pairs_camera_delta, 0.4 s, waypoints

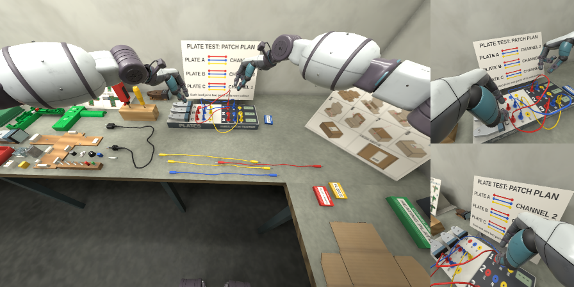R 115 -295 721, -45 65 61, -24 -75 62, 7, tips 21 39 153, 24 78 155, 9 54 93. L -140 -217 656, 44 54 72, -7 82 -57, 8, tips 21 -38 153, 24 -78 155, 9 -55 93. Base. Camera 1354, 0 -63 -78

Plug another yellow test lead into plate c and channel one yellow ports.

R: thumb thumb_x=+0 thumb_y=+0 thumb_z=+0 index index_x=+0 index_y=+1 index_z=+0 middle middle_x=+0 middle_y=+0 middle_z=+0 | L: position x=+1 y=+0 z=+0 rotation rx=+0.0 ry=+0.4 rz=-0.3 grip=+69 thumb thumb_x=+0 thumb_y=+50 thumb_z=+0 index index_x=-2 index_y=-50 index_z=-2 middle middle_x=+0 middle_y=+0 middle_z=+0 | base forward=+0 left=+0 turn_left=+0.0
